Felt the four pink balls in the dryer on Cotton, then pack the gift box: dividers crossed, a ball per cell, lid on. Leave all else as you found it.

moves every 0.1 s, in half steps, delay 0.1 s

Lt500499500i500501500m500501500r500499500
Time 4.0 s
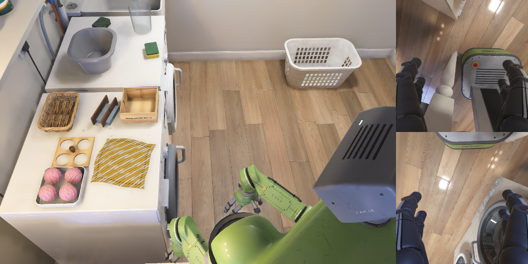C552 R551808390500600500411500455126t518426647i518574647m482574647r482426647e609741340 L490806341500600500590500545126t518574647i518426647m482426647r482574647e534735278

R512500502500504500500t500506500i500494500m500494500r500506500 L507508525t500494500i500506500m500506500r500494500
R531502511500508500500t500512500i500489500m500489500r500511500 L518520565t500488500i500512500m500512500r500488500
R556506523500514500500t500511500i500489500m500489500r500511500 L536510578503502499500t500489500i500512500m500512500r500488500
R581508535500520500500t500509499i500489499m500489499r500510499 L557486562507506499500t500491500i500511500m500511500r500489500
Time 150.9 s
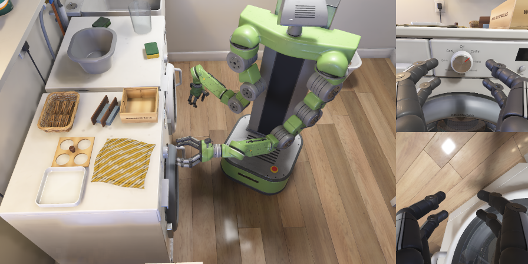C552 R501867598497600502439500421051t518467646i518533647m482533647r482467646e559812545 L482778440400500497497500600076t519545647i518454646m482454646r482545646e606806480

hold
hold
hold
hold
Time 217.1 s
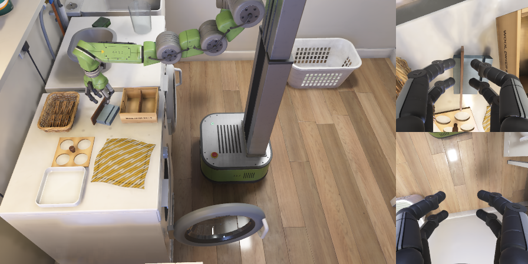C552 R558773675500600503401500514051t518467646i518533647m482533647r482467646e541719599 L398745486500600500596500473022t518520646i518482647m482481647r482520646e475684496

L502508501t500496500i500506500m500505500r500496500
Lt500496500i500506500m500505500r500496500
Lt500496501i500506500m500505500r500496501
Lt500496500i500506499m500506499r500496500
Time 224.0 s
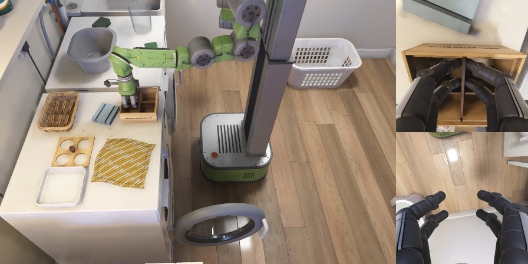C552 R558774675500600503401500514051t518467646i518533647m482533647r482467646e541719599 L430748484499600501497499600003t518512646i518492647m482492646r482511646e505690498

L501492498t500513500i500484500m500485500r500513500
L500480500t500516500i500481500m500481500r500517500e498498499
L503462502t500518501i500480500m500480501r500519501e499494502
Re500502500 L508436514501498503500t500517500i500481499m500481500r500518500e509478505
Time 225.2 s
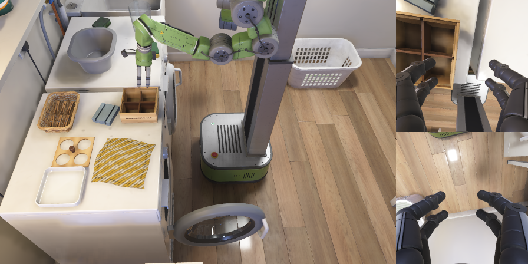C552 R558774675501600503401500514051t518467646i518533647m482533647r482467646e541720599 L443731511481598499486498599085t518551647i518449647m482450647r482550647e528693506

L551490552502506533500
L546490533501510535500
L540490523501512535500
L535492515501514535500
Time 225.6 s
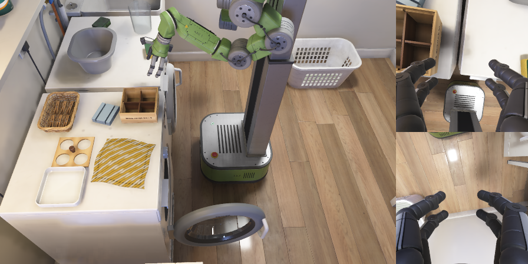C552 R558774675500600503401500514051t518467646i518533647m482533647r482467646e541720599 L453728523458591500489495599086t518551647i518449646m482450647r482551647e548699504

L533492510500514537500
L531492506500516537500
L531492506500516537500
L529492505500516537500
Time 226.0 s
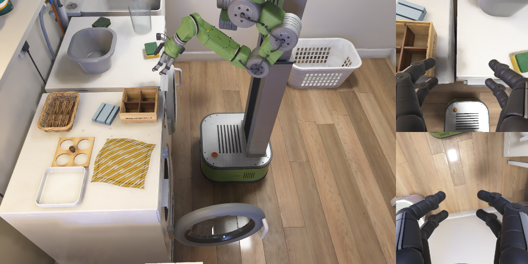C552 R558774675500600503401500514051t518467646i518533647m482533647r482467646e541720599 L460726526434575506503494600086t518551647i518449646m482449647r482551647e571703495

L529492505500516537500
L528492504501514535500
L528494504501514535500
L526494503500514532500
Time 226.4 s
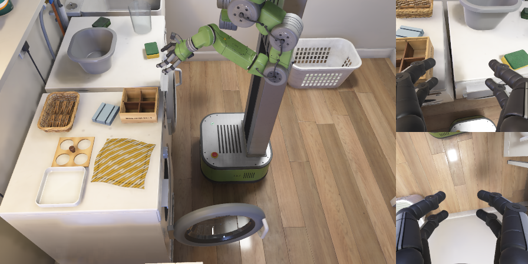C552 R558774675500600503401500514051t518467646i518533647m482533647r482467646e541720599 L465723527420558513513497599086t518551647i518449646m482449647r482551647e583704488

L521494503499512527500
L511496504500506516500
L503500502
Le500532504
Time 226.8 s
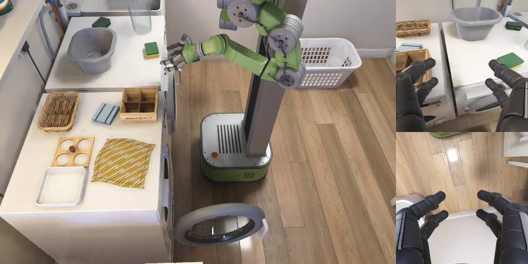C552 R558773675500600503401500514051t518467646i518533647m482533647r482467646e541720599 L469722528412543519521501598086t518551647i518449646m482449647r482551647e592702481

L498502499500500500500
L497500501
Le497524505
hold
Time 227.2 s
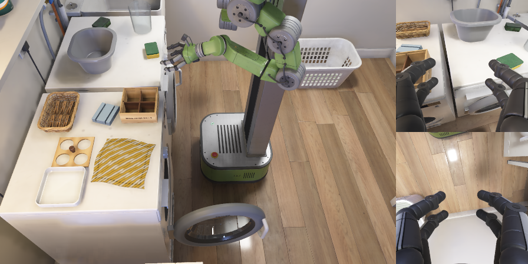C552 R558774675500600503401500514051t518467646i518533647m482533647r482467646e541720599 L469722528411542519521501598086t518551647i518449646m482449647r482551647e592703481

hold
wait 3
L498502499
hold
hold
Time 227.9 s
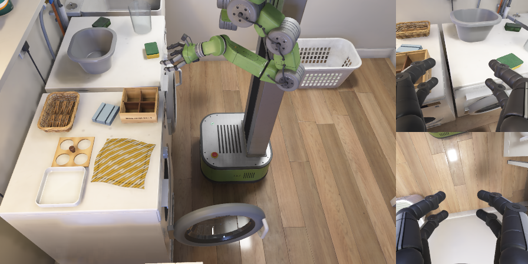C552 R558774675500600503401500514051t518467646i518533647m482533647r482467646e541720599 L469722528411542519521500598086t518551647i518449646m482449647r482551647e592705481

hold
B501503503
B503512511
B505525522
B508538533
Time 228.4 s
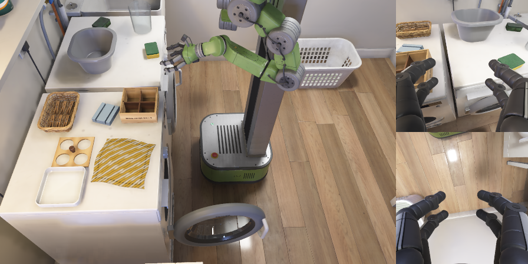C552 R556774674500600503401500513051t518467646i518533647m482533647r482467646e540720597 L469722526411542518520501598086t518551647i518449646m482449647r482551647e593705480

B510549543
B512558550
B512562554
B512562555
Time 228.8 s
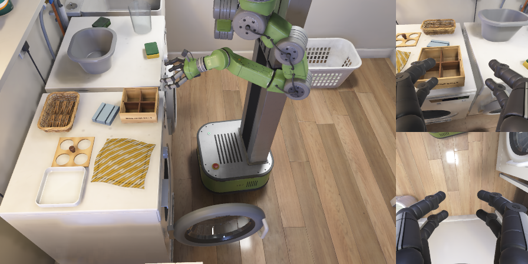C552 R540773653500600503400500502051t518467646i518533647m482533647r482467646e533720574 L470722495410542508509501600086t518551647i518449646m482449647r482551647e599704465

B511559553
B510555548
L501498505 B509546540
B507535531
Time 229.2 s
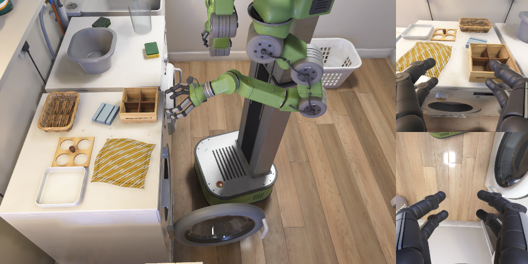C552 R521773622500600503401500486051t518467646i518533647m482533647r482467646e527720545 L476722456410542494494500600086t518551647i518449646m482449647r482551647e608705446

B505521520
B502509508
hold
hold
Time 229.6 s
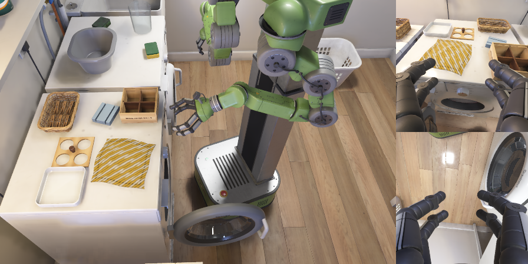C552 R516773608499600504402500480051t518467646i518533647m482533647r482467646e525720532 L481722439410542489487500599086t518551647i518449646m482449647r482551647e613705438

hold
hold
hold
hold
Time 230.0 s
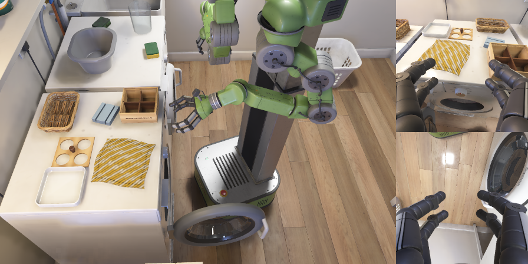C552 R516774611499600503402500480051t518467646i518533647m482533647r482467646e525720532 L481722442410542488487501599086t518551647i518449646m482449647r482551647e613705438

hold
hold
hold
R500502500 L500502500
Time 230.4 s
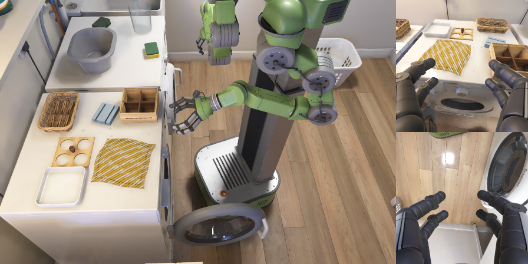C552 R516773610499600503402500480051t518467646i518533647m482533647r482467646e526720532 L481722441410542488487500599086t518551647i518449646m482449647r482551647e613705438

R500506500e500506500 L501506498e500506500
R501512498e500514500 L501514498e500514500
R500520500e500522500 L498520499e498522499
R498526499e500528500 L498526499e498528499
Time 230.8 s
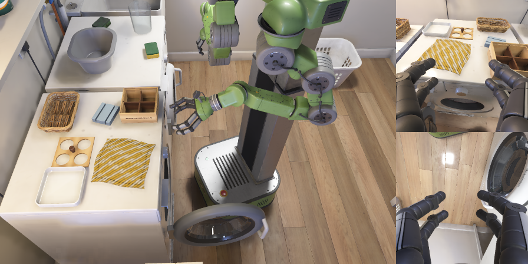C552 R516775610499600503402500480051t518467646i518533647m482533647r482467646e526721532 L481724441410542488487500599086t518551647i518449646m482449647r482551647e613706438

R498532499e500534500 L500534500e500534500
R500538500e500540500 L500540500e500540500
R500546500e500544500 L500546500e500544500
R500552500e500546500 L500550500e500546500
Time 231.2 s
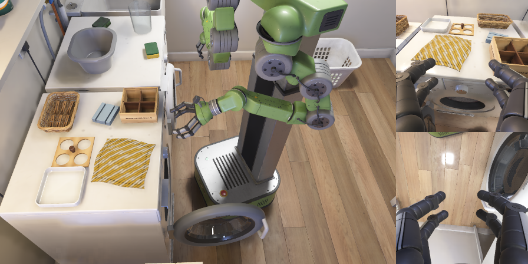C552 R516783610499600503402500480051t518467646i518533647m482533647r482467646e526730532 L481732441410542488487500599086t518551647i518449646m482449647r482551647e613715438

R500554500e500548500 L500554500e500546500
R500550500e500548500 L500552500e500546500
R500548500e500548500 L500550500e500546500
R500544500e500546500 L500546500e500546500
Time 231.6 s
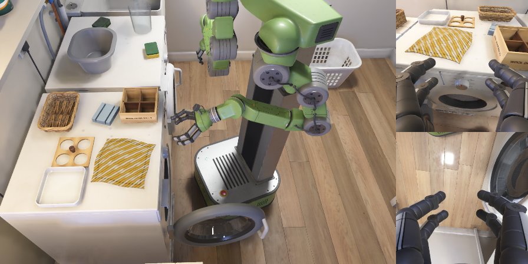C552 R516793610499600503402500480051t518467646i518533647m482533647r482467646e526738532 L481741441410542488487500599086t518551647i518449646m482449647r482551647e613723438

R500546500e500546500 L500546500e500546500
R499546497e501546498 L498546499e500546500
R499546497e501546498 L498546499e499546502
R500544500e500546500 L500546500e500546500
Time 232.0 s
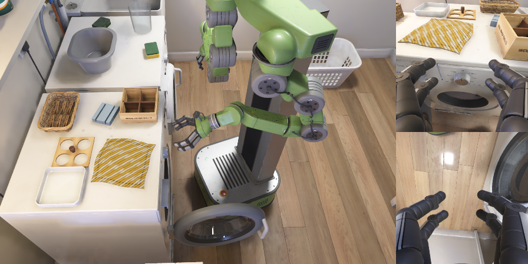C552 R516803610499600503402500480051t518467646i518533647m482533647r482467646e526747532 L481751441410542488487500599086t518551647i518449646m482449647r482551647e613732438

R500542500e500546500 L500542500e500546500
R500544500e500544500 L500544500e500546500
R500546500e500544500 L501546498e500546500
R500546500e500546500 L500546500e500546500
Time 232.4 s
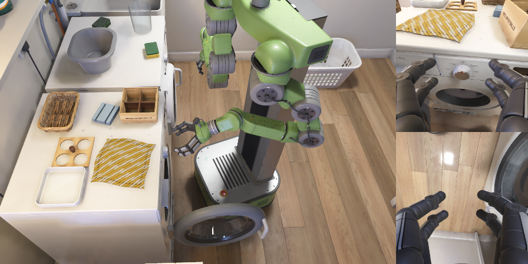C552 R516812610499600503402500480051t518467646i518533647m482533647r482467646e526757532 L481761441410542488487500599086t518551647i518449646m482449647r482551647e613742438

R500544500e500546500 L500546500e500546500
R500544500e500546500 L500544500e500546500
R500546500e500546500 L500546500e500546500
R500544500e500546500 L498544499e499546502
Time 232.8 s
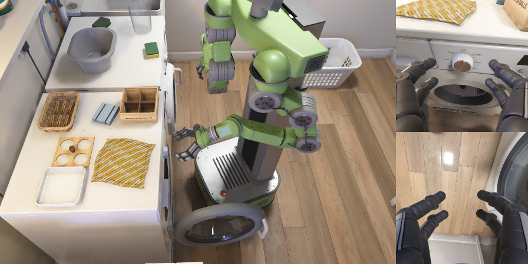C552 R516822610499600503402500480051t518467646i518533647m482533647r482467646e526766532 L481770441410542488487500599086t518551647i518449646m482449647r482551647e613751438

R498544499e500546500 L500546500e499544502
R500542500e500544500 L500544500e500544500
R500546500e500544500 L500546500e500544500
R500544500e500544500 L498544499e500544500
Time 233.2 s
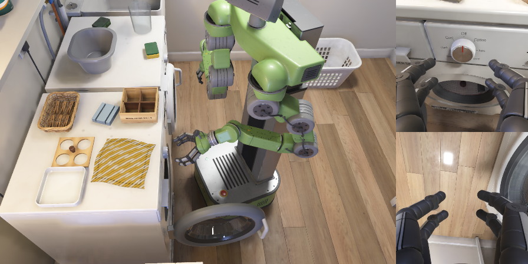C552 R516831610499600503402500480051t518467646i518533647m482533647r482467646e526776532 L481780441410542488487500599086t518551647i518449646m482449647r482551647e613761438

R498544499e500544500 L500544500e500544500
R500542500e500544500 L500542500e500544500
R501544498e500544500 L500542500e500544500
R500544500e500544500 L501544498e500544500
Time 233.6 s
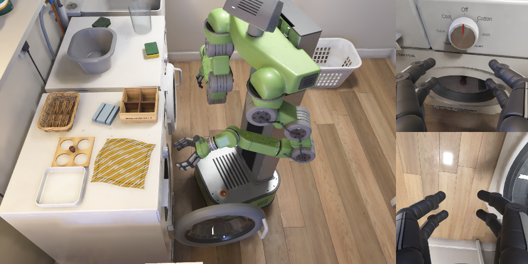C552 R516840610499600503402500480051t518467646i518533647m482533647r482467646e526785532 L481789441410542488487500599086t518551647i518449646m482449647r482551647e613770438

R500544500e500544500 L500544500e502544501
R500542500e500544500 L500544500e499544502
R500540500e500544500 L500542500e500544500
R500544500e500544500 L500544500e500544500
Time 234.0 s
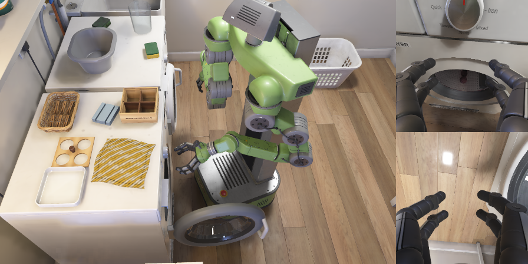C552 R516849610499600503402500480051t518467646i518533647m482533647r482467646e526794532 L481798441410542488487500599086t518551647i518449646m482449647r482551647e613779438

R500544500e500544500 L498544499e500544500
R500544500e500544500 L498544499e499544502
R498542499e500542500 L500542500e500544500
R498544499e500542500 L500544500e500544500
